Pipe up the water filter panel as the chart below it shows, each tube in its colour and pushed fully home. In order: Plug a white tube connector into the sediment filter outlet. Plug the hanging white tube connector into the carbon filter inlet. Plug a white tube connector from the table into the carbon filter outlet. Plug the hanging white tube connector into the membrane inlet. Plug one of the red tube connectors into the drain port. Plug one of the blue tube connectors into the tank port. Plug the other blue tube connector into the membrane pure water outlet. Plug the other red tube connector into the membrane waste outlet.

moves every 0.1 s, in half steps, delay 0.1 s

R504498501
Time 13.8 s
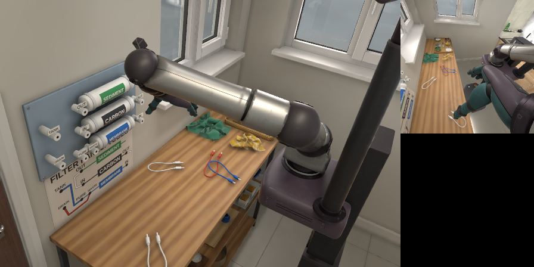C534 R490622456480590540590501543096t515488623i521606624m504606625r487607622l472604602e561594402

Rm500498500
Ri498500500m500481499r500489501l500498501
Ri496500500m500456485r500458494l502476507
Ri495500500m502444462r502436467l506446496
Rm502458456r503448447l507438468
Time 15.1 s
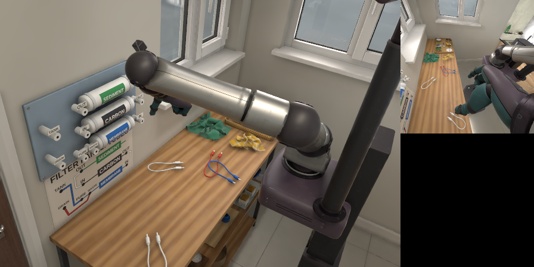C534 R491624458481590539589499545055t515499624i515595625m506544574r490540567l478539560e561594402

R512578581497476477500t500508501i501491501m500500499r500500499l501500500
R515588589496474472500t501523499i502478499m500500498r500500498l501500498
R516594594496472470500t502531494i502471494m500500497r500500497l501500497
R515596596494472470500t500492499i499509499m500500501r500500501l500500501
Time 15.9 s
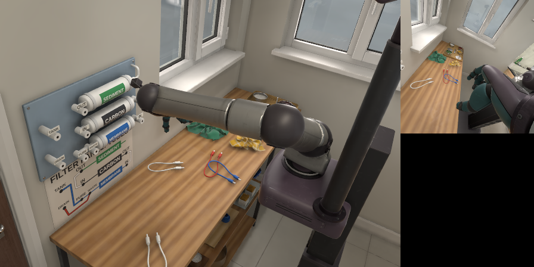C534 R495655488501595530567477571046t515505625i515589626m506544574r490540566l479539559e554597405

R517600596493470470500
R517600596491470469500
R518602594488470471500
R518602594488470471500
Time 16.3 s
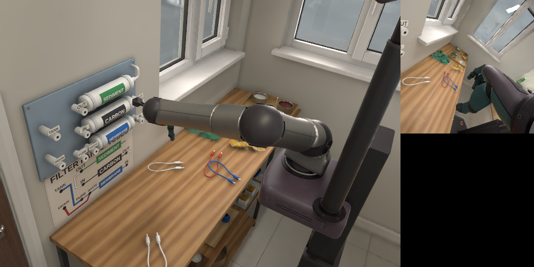C534 R498672504515595526548470582048t515503625i515590626m506544574r490540566l478539560e545601410

R518602594488472471500
R518602594486472470500
R518604594486472472500
R518602594483474474500
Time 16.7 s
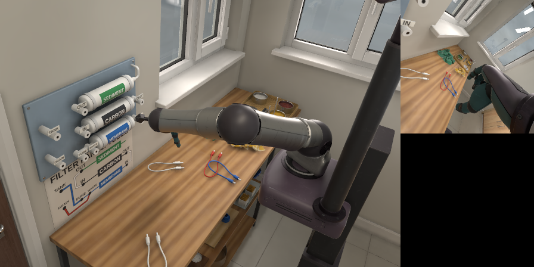C534 R501689519528594522528470591048t515503625i515590626m506544574r490540566l478539560e533607419

R516602594483474474500
R516604594481476475500
R514604593481476477500
R516604594479478477500
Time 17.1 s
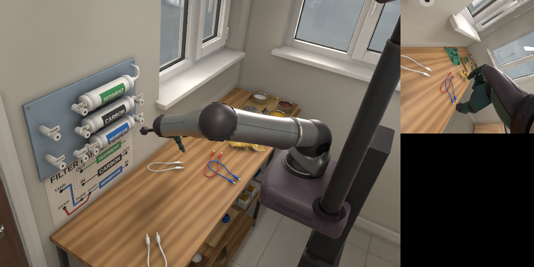C534 R504707535540590517510477597048t515503625i515590626m506544574r490540566l478539560e523616433

R514604591478478479500
R514606591478478481500
R515602586479480483500
R517596578481482485500
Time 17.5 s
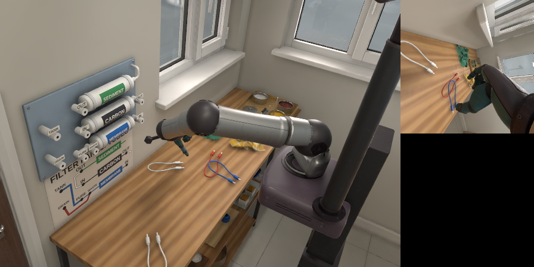C534 R507725550550586511495490599048t515503625i515590626m506544574r490540566l478539560e515625452

R515582561484484488500
R515564542490488491500
R511544525
R509526512
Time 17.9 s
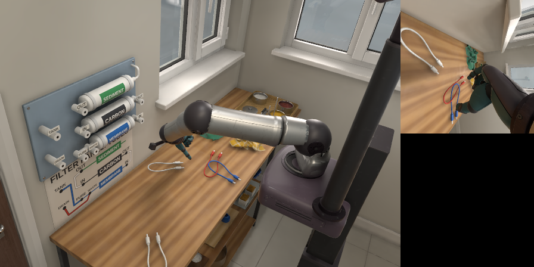C534 R509739560555583508486499599048t515503625i515590626m506544574r490540566l478539560e513634467

R505512505498498500500
R505506503
hold
hold
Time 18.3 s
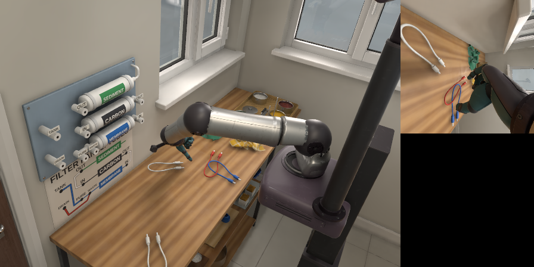C534 R510741561556583508485500599048t515503625i515590626m506544574r490540566l478539560e513637469

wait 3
R504498501
hold
hold
R495518505
R484542509
R472570514500498502500
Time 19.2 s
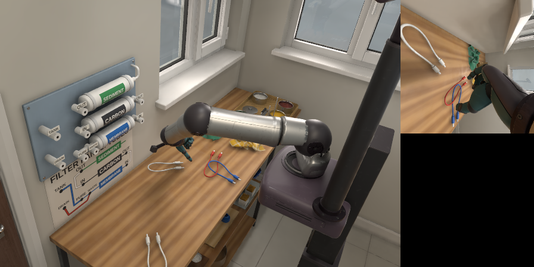C534 R510743561556583508485500599048t515503625i515590626m506544574r490540566l478539560e513638470

R465586517500496502500
R463592518
R463588516502496500500
R470574514
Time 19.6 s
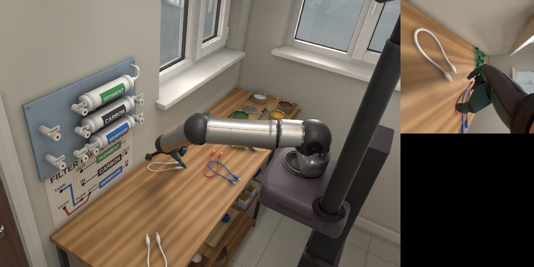C534 R503757564555583509484500599048t515503625i515590626m506544574r490540566l478539560e514650475

R477556509
R487534505500498502500
R493518505
hold
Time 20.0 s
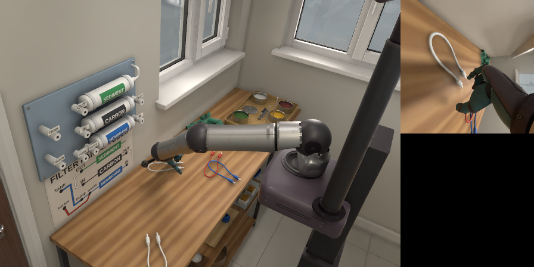C534 R499766566555583510483500598048t515503625i515590626m506544574r490540566l478539560e517662480

R502504502
R502502500
hold
hold
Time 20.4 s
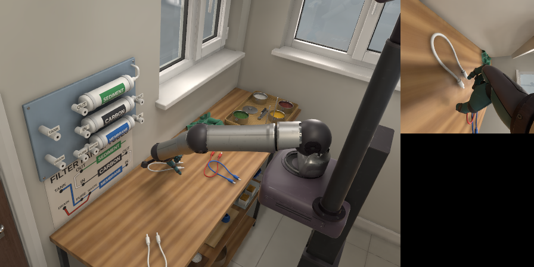C534 R499767566555583510482500598048t515503625i515590626m506544574r490540566l478539560e517663481

hold
R502500500498500500500
R502504500496500499500
R502506502494498499500
R502506502492498498500
R502506500
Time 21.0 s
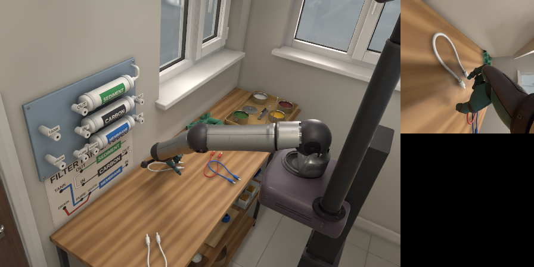C534 R499768566555583508482502598048t515503625i515590626m506544574r490540566l478539560e517664482

R500508500494500499500
R502510500494500499500
R504512501
R504512501
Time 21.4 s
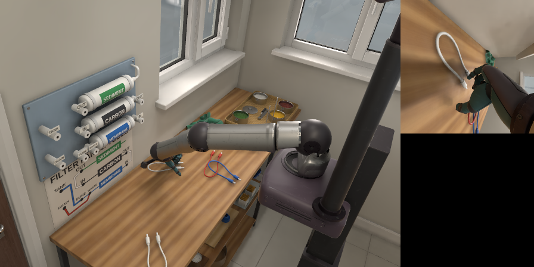C534 R499770566556583506481506598048t515503625i515590626m506544574r490540566l478539560e518664485

R502512500
R502512500
R502512500
R502512500
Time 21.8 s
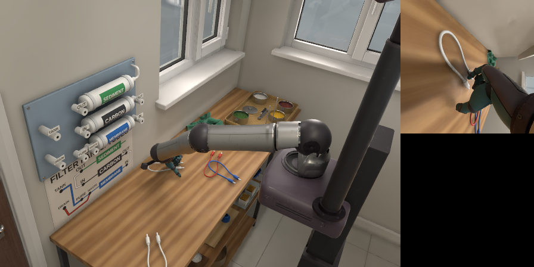C534 R499772566556583505481507598048t515503625i515590626m506544574r490540566l478539560e519666486

R502510500
R504498501
hold
R504496501i502501500
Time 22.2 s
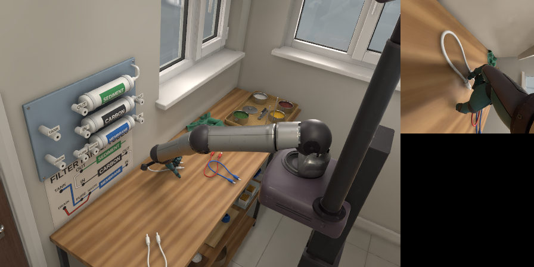C534 R498773566556583506481506598048t515503625i514590625m506544574r490540566l478539560e520668486

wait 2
Ri501500500
hold
R500500500506500501500
R499498504512500503500
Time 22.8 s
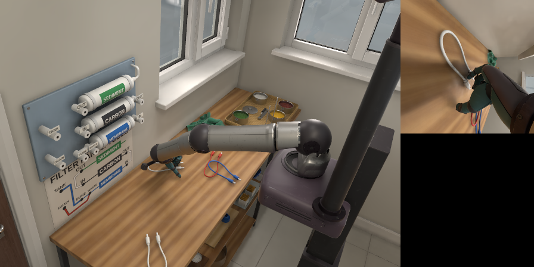C534 R499773566556583505482506598048t515503625i515590625m506544574r490540566l478539560e520667486

R497498514
R497498524
R495500530
R498500526i499500500
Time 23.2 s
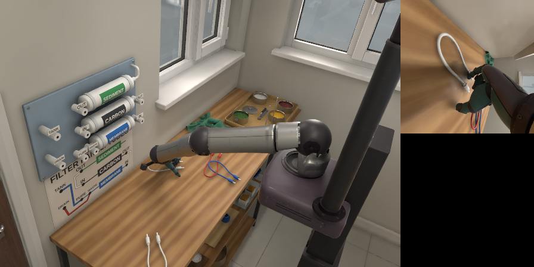C534 R497773569555583509481501598048t515503625i516590625m506544574r490540566l478539560e520669486

R500498518
R500498510502500502500
hold
hold
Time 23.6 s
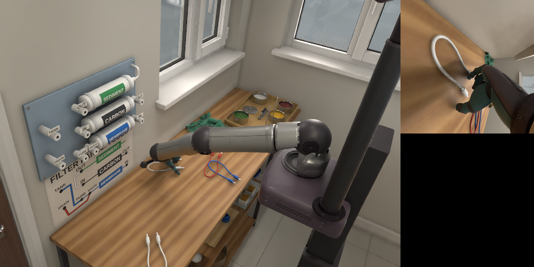C534 R497773572555583510482501598048t515503625i515590625m506544574r490540566l478539560e522671489

R502498500500500500500
hold
hold
hold
R506500499t500502498i500496495
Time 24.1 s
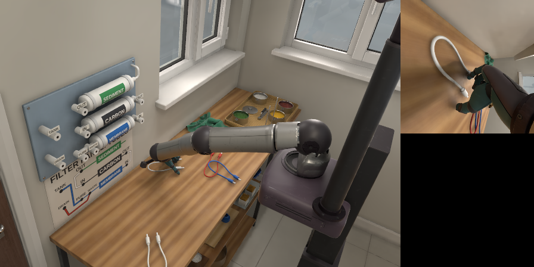C534 R497773572555583510482500598048t515503625i515590625m506544574r490540566l478539560e522671490

R510500500t500505492i500495492
R513498499i500496492
R513498499t499503493i500497492
R513498499t500505491i500496493
